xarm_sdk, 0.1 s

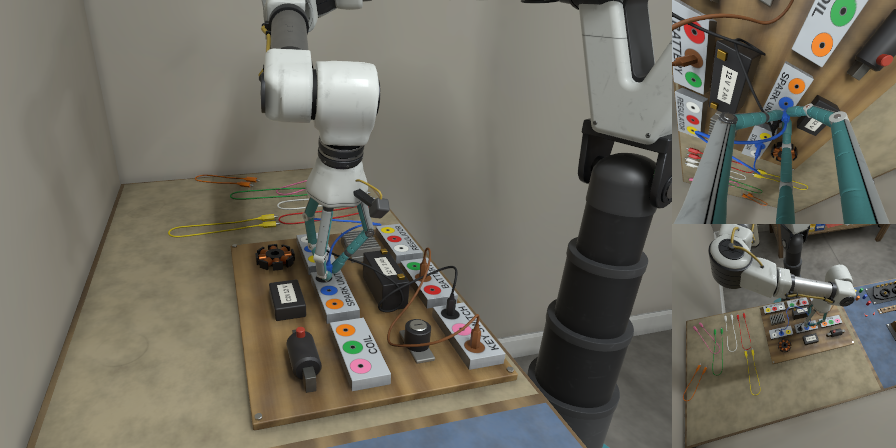R 433 -200 60, -5 -23 -97, 94 -35 4, 6, tips 0 -7 198, 11 4 199, -4 8 198. Base. Camera 785 384 474, -48 -76 -44, -85 53 0
arm.set_servo_cartesian([433.0, -199.5, 60.3, 177.9, 13.7, 69.1])
arm.set_gripper_position(30)
arm.move_thumb(0.0, -7.3, 198.2)
arm.move_index(11.4, 3.8, 199.0)
arm.move_middle(-4.4, 8.0, 198.2)
base.move(0.0, 0.0, 0.0)

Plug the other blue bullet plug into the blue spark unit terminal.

arm.set_servo_cartesian([433.2, -204.3, 73.5, 177.9, 13.8, 69.2])
arm.set_gripper_position(15)
arm.move_thumb(0.0, 4.8, 194.2)
arm.move_index(-6.6, -4.3, 191.9)
arm.move_middle(9.9, -5.1, 191.8)
base.move(0.0, 0.3, 0.0)
